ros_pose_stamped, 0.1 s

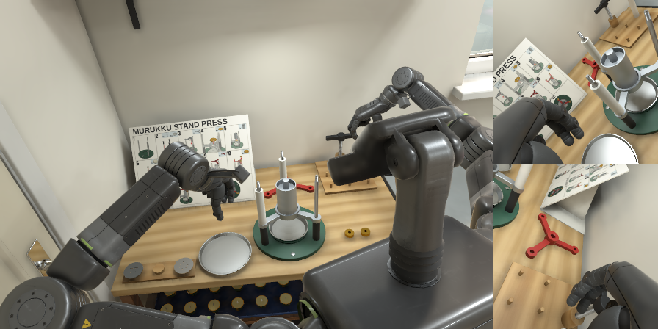R 624 -375 169, 0 1 -100, 57 82 1, 36, tips 15 21 124, 23 72 125, 6 72 125, -10 40 66, -21 39 59. L 425 180 257, 0 1 -100, -82 57 0, 44, tips 15 -17 124, 23 -76 125, 6 -76 125, -10 -40 66, -22 -39 59. Base. Camera -173 287 794, 78 -23 -58, -36 -93 -11
right_pose: {position: {x: 0.6242, y: -0.3755, z: 0.1691}, orientation: {x: 0.297, y: 0.955, z: 0.005, w: 0.000}}
right_gripper: {position: 0.0356}
right_thumb: {thumb_x: 0.0146, thumb_y: 0.0213, thumb_z: 0.1240}
right_index: {index_x: 0.0234, index_y: 0.0717, index_z: 0.1248}
right_middle: {middle_x: 0.0062, middle_y: 0.0722, middle_z: 0.1251}
right_ring: {ring_x: -0.0102, ring_y: 0.0402, ring_z: 0.0658}
right_little: {little_x: -0.0211, little_y: 0.0394, little_z: 0.0592}
left_pose: {position: {x: 0.4255, y: 0.1797, z: 0.2574}, orientation: {x: -0.463, y: 0.886, z: 0.002, w: 0.002}}
left_gripper: {position: 0.0441}
left_thumb: {thumb_x: 0.0150, thumb_y: -0.0174, thumb_z: 0.1242}
left_index: {index_x: 0.0234, index_y: -0.0764, index_z: 0.1254}
left_middle: {middle_x: 0.0062, middle_y: -0.0765, middle_z: 0.1252}
left_ring: {ring_x: -0.0099, ring_y: -0.0401, ring_z: 0.0662}
left_little: {little_x: -0.0217, little_y: -0.0389, little_z: 0.0593}
base: {forward: 0.0000, left: 0.0000, turn_left: 0.000}

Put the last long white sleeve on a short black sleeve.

right_pose: {position: {x: 0.6290, y: -0.3897, z: 0.1653}, orientation: {x: 0.298, y: 0.955, z: 0.000, w: 0.001}}
right_gripper: {position: 0.0354}
right_thumb: {thumb_x: 0.0148, thumb_y: 0.0218, thumb_z: 0.1240}
right_index: {index_x: 0.0234, index_y: 0.0718, index_z: 0.1248}
right_middle: {middle_x: 0.0061, middle_y: 0.0722, middle_z: 0.1250}
right_little: {little_x: -0.0208, little_y: 0.0395, little_z: 0.0593}
left_pose: {position: {x: 0.4254, y: 0.1801, z: 0.2573}, orientation: {x: -0.463, y: 0.886, z: 0.002, w: 0.002}}
left_gripper: {position: 0.0443}
left_thumb: {thumb_x: 0.0153, thumb_y: -0.0170, thumb_z: 0.1242}
left_index: {index_x: 0.0234, index_y: -0.0765, index_z: 0.1254}
left_middle: {middle_x: 0.0062, middle_y: -0.0766, middle_z: 0.1252}
left_ring: {ring_x: -0.0099, ring_y: -0.0402, ring_z: 0.0663}
left_little: {little_x: -0.0216, little_y: -0.0389, little_z: 0.0591}
base: {forward: 0.0000, left: -0.0001, turn_left: 0.000}
